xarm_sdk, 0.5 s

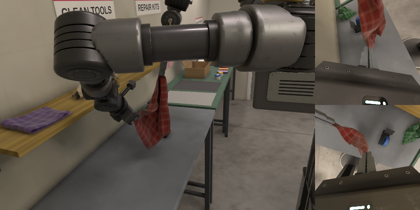R 492 -111 391, 25 2 -97, 54 -83 12, 2. L 549 58 259, 2 -74 -67, -83 37 -42, 2. Base. Camera 128 759 637, 38 -84 -38, -92 -38 -8
right.set_servo_cartesian([491.9, -110.7, 391.4, 172.8, -12.5, 34.3])
right.set_gripper_position(12)
left.set_servo_cartesian([549.2, 58.3, 258.9, -147.7, -37.5, -134.9])
left.set_gripper_position(14)
base.move(0.0, 0.0, 0.0)

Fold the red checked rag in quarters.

right.set_servo_cartesian([474.3, -114.0, 371.6, 176.5, -18.7, 48.8])
right.set_gripper_position(0)
left.set_servo_cartesian([544.4, 86.1, 292.5, -157.8, -28.8, -124.7])
left.set_gripper_position(2)
